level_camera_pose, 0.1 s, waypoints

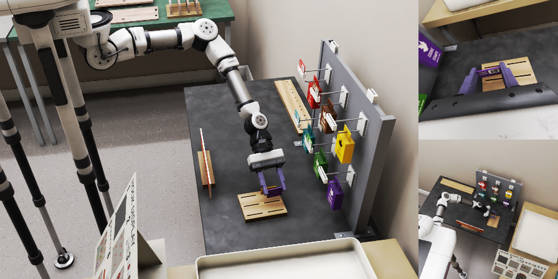R 160 975 965, 20 56 -80, -97 1 -24, 49. Base. Camera 1769, -3 62 78, 100 5 0
R540744491520556420403501476049 B500500500

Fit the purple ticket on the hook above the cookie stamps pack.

R542741490526556422405502469042 B499500500
